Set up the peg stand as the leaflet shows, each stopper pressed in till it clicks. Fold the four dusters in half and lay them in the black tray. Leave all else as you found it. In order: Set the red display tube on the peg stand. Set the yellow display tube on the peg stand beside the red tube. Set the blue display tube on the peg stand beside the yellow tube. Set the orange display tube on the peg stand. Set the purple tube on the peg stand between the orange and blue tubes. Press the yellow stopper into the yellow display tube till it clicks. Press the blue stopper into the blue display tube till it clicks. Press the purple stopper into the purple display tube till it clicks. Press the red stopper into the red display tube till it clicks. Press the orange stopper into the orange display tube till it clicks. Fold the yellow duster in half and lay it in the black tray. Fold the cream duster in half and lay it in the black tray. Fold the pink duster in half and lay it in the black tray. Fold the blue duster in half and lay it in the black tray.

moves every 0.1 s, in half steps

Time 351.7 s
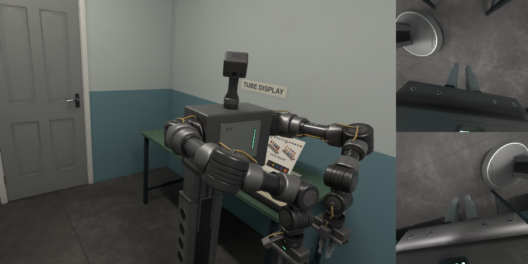C518 R581668424500600500449500586015e528576414 L626668451500600501552501414016e659573497

Re504492502 B500500469
L502498501 B500500476
R502498501 B500500484
R503500503499498502500 L503500503 B500500490
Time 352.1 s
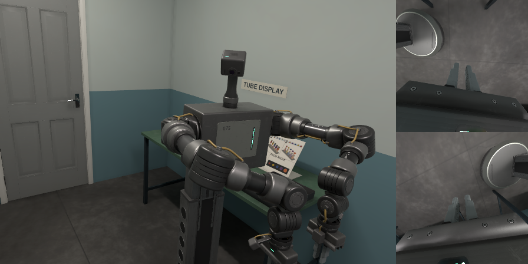C518 R573668421500600500454500589015e518575415 L620668445500600501546501411016e655573488

hold
hold
L502500501
hold
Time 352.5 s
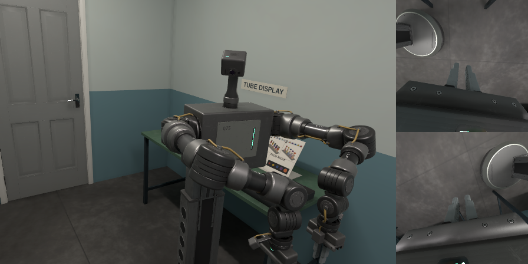C518 R573668421499600500454500589015e518575416 L620668445500600500546500411016e655573487

hold
hold
B498500500
B493500500
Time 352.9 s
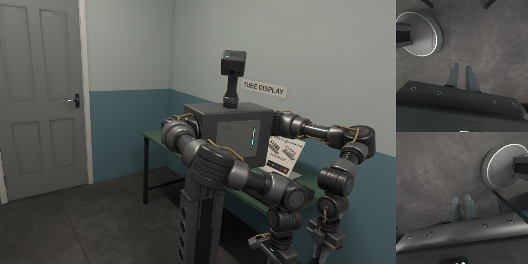C518 R573668421499600500454500589015e518575416 L619668445500600501546501411016e655573488

B488500500
B484500501
B480500501
B475500501
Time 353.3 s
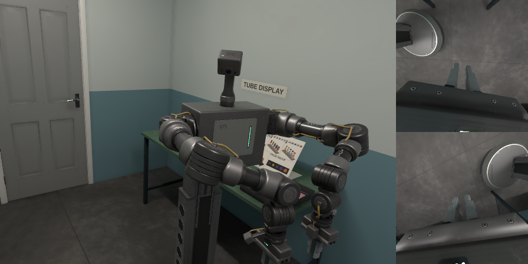C518 R570668428499600500454500589015e515575422 L616668452500600501546501411016e652573493

B471500501
B467500501
B462500502
B458500502
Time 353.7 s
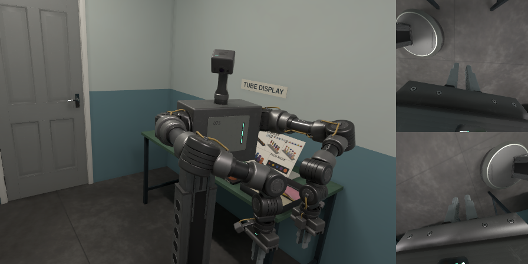C518 R564668440499600500453500588015e510575433 L610668465500600501546501411016e646573505

B454500502
B450500502
B447500503
B443500503
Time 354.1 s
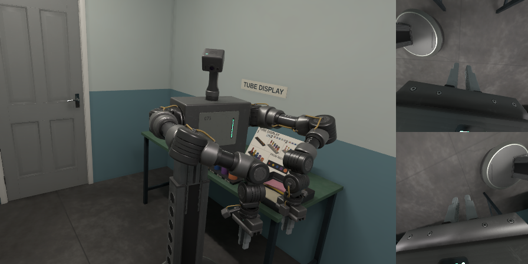C518 R555668459499600500453500588015e501575451 L601668484500600501547501412016e637573524

B441500503
B437500503
B434500503
B433500503
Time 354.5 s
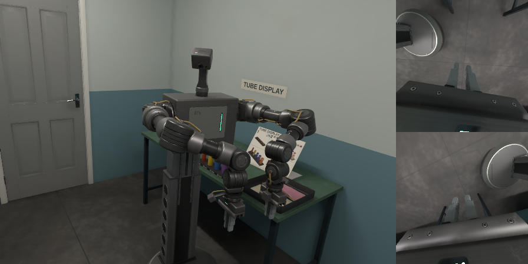C518 R545668479499600500452500588015e490575473 L591668505500600501548501412016e625573547

B430500503
B428500503
B426500503
B424500504
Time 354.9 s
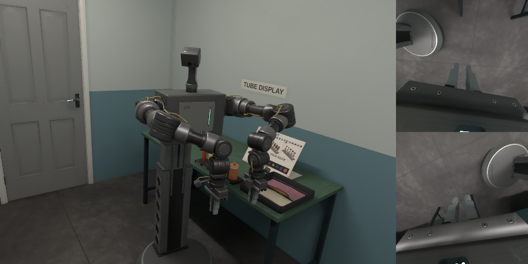C518 R530668509499600500451500587015e476575499 L575668535500600501548501412016e611573574

B423499504
B421499504
B421500502
B421500501
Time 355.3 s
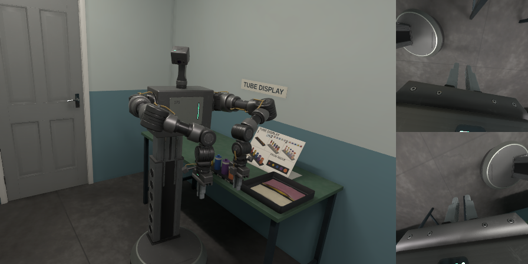C518 R515668538499600500450500587015e462575527 L560668564500600500549500413016e596573604

B421500503
B421500504
B421500503
B421500504
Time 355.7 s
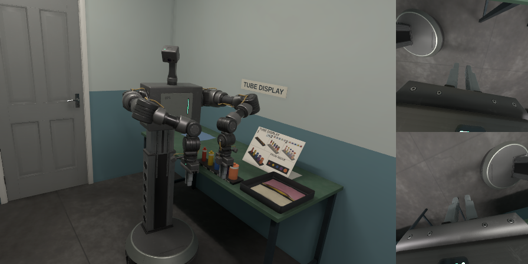C518 R499668567499600500450500586015e446575556 L545668593500600501550501413016e580573633

B423499504
B423499504
B424500502
B426500501
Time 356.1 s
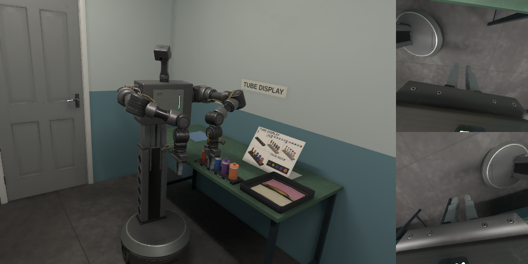C518 R485668595499600500449500586015e432575583 L530668621500600500551500414016e564573662

B428500502
B430500504
B432500503
B436500503
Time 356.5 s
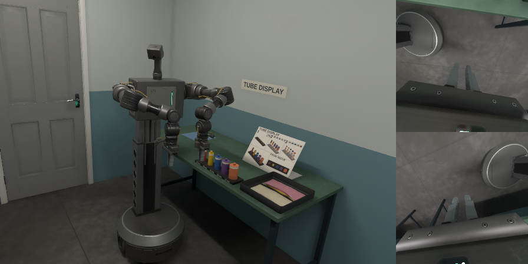C518 R471668620499600500448500585015e418575608 L516668647500600500551500414016e550573688

B438500503
B441500503
B444500503
B447500503
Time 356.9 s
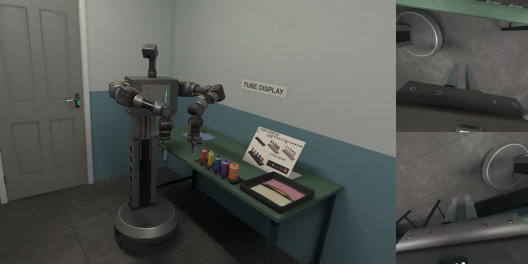C518 R459668641499600500448500585015e406575629 L504668668500600500552500415016e537573710

B451500502
B455500502
B459500502
B462500502
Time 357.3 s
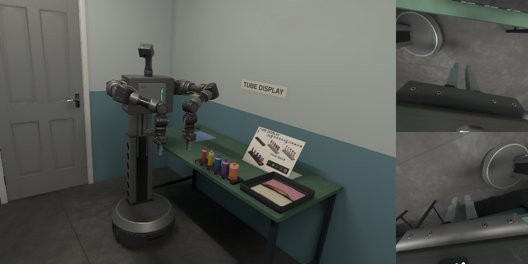C518 R450668656499600500447500585015e397575645 L495668684500600500553500415016e527573727

B467500501
B472500501
B476500501
B479500501
